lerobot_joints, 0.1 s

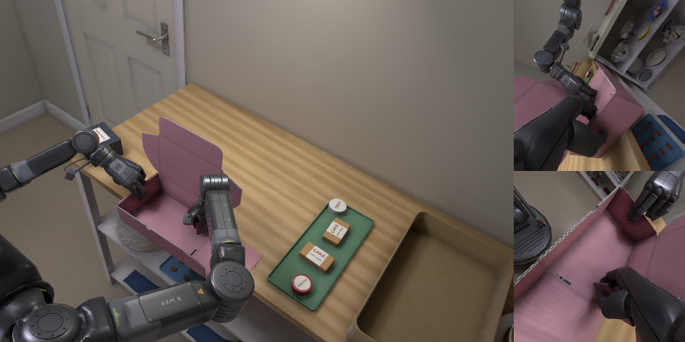R joints 72 26 -78 76 78 -72 -46, 530 -111 891, 13 -36 -92, 2 93 -36, 11, tips 20 61 113, 20 79 125, 5 95 123, -11 106 122, -27 103 103. L joints 33 34 -27 95 82 -70 -72, 488 135 912, 34 -22 -92, 6 98 -21, 3, tips 16 -38 122, 24 -57 124, 8 -57 124, -10 -43 56, -22 -42 51. Torso joints 339. Base. Camera -51 -589 1893, 62 36 -70, 58 -81 9
{"right_j1.pos": 71.6, "right_j2.pos": 26.3, "right_j3.pos": -78.4, "right_j4.pos": 75.7, "right_j5.pos": 78.4, "right_j6.pos": -72.2, "right_j7.pos": -45.9, "right_grip.pos": 12, "right_thumb_x.pos": 20.4, "right_thumb_y.pos": 60.9, "right_thumb_z.pos": 113.5, "right_index_x.pos": 20.2, "right_index_y.pos": 79.2, "right_index_z.pos": 124.9, "right_middle_x.pos": 4.9, "right_middle_y.pos": 95.0, "right_middle_z.pos": 123.3, "right_ring_x.pos": -10.7, "right_ring_y.pos": 105.6, "right_ring_z.pos": 121.6, "right_little_x.pos": -27.3, "right_little_y.pos": 103.0, "right_little_z.pos": 103.0, "left_j1.pos": 32.8, "left_j2.pos": 33.6, "left_j3.pos": -27.3, "left_j4.pos": 94.6, "left_j5.pos": 81.6, "left_j6.pos": -70.5, "left_j7.pos": -72.0, "left_grip.pos": 3, "left_thumb_x.pos": 16.4, "left_thumb_y.pos": -38.2, "left_thumb_z.pos": 122.3, "left_index_x.pos": 24.0, "left_index_y.pos": -56.6, "left_index_z.pos": 124.1, "left_middle_x.pos": 8.0, "left_middle_y.pos": -56.5, "left_middle_z.pos": 124.1, "left_ring_x.pos": -10.4, "left_ring_y.pos": -43.3, "left_ring_z.pos": 55.9, "left_little_x.pos": -22.1, "left_little_y.pos": -41.7, "left_little_z.pos": 50.7, "t1.pos": 338.9, "forward.pos": 0.0, "left.pos": 0.0, "turn_left.pos": 0.0}

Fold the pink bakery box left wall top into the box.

{"right_j1.pos": 71.3, "right_j2.pos": 25.0, "right_j3.pos": -80.3, "right_j4.pos": 73.5, "right_j5.pos": 77.2, "right_j6.pos": -73.6, "right_j7.pos": -45.9, "right_grip.pos": 0, "right_thumb_x.pos": 20.5, "right_thumb_y.pos": 70.3, "right_thumb_z.pos": 106.7, "right_index_x.pos": 21.0, "right_index_y.pos": 73.2, "right_index_z.pos": 124.7, "right_middle_x.pos": 3.4, "right_middle_y.pos": 101.5, "right_middle_z.pos": 123.3, "right_ring_x.pos": -12.6, "right_ring_y.pos": 106.7, "right_ring_z.pos": 121.7, "right_little_x.pos": -28.8, "right_little_y.pos": 105.5, "right_little_z.pos": 101.5, "left_j1.pos": 35.5, "left_j2.pos": 32.9, "left_j3.pos": -28.9, "left_j4.pos": 92.5, "left_j5.pos": 81.4, "left_j6.pos": -73.4, "left_j7.pos": -68.9, "left_grip.pos": 0, "left_thumb_x.pos": 18.2, "left_thumb_y.pos": -64.4, "left_thumb_z.pos": 110.0, "left_index_x.pos": 20.9, "left_index_y.pos": -42.9, "left_index_z.pos": 118.2, "left_middle_x.pos": 4.8, "left_middle_y.pos": -40.2, "left_middle_z.pos": 114.6, "left_ring_x.pos": -10.5, "left_ring_y.pos": -43.5, "left_ring_z.pos": 55.7, "left_little_x.pos": -21.6, "left_little_y.pos": -41.7, "left_little_z.pos": 50.6, "t1.pos": 338.4, "forward.pos": 0.0, "left.pos": 0.0, "turn_left.pos": 0.0}
